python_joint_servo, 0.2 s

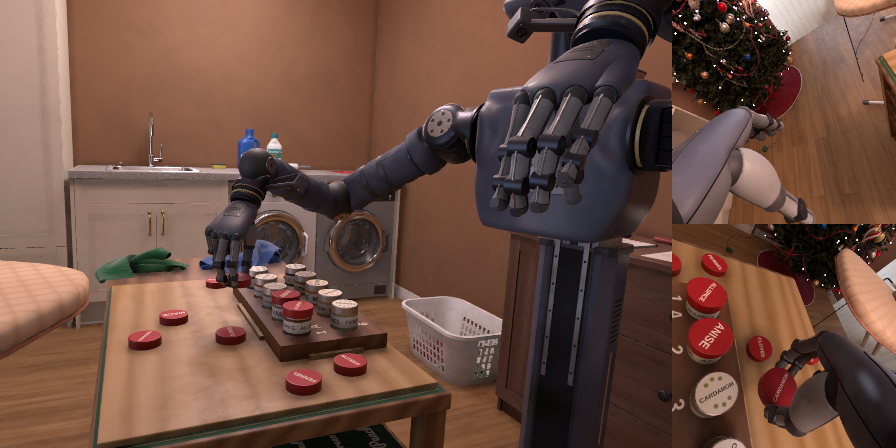R joints 23 54 -14 103 68 -73 -13, 529 -337 95, 0 0 -100, 84 55 0, 41, tips 15 19 124, 24 75 125, 5 74 125, -10 41 59, -21 40 53. L joints 87 53 -62 112 66 -93 53, 545 225 301, 0 0 -100, -100 0 0, 96, tips 15 12 123, 21 -106 124, 4 -106 125, -13 -107 122, -28 -104 102. Torso joints 633. Base. Camera 956 428 334, -64 -75 -16, -76 65 4
right.servo_j([0.401, 0.951, -0.238, 1.806, 1.191, -1.267, -0.234])
right.gripper.move(0.041)
right.move_thumb(0.015, 0.019, 0.124)
right.move_index(0.024, 0.075, 0.125)
right.move_middle(0.005, 0.074, 0.125)
right.move_ring(-0.010, 0.041, 0.059)
right.move_little(-0.021, 0.040, 0.053)
left.servo_j([1.512, 0.920, -1.090, 1.957, 1.156, -1.622, 0.925])
left.gripper.move(0.096)
left.move_thumb(0.015, 0.012, 0.123)
left.move_index(0.021, -0.106, 0.124)
left.move_middle(0.004, -0.106, 0.125)
left.move_ring(-0.013, -0.107, 0.122)
left.move_little(-0.028, -0.104, 0.102)
torso.move(0.633)
base.move(0.000, 0.000, 0.000)

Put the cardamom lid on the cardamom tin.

right.servo_j([0.295, 0.997, -0.187, 1.988, 1.093, -1.267, 0.021])
right.gripper.move(0.026)
right.move_thumb(0.019, 0.062, 0.107)
right.move_index(0.021, 0.050, 0.118)
right.move_middle(0.005, 0.052, 0.117)
right.move_ring(-0.010, 0.042, 0.057)
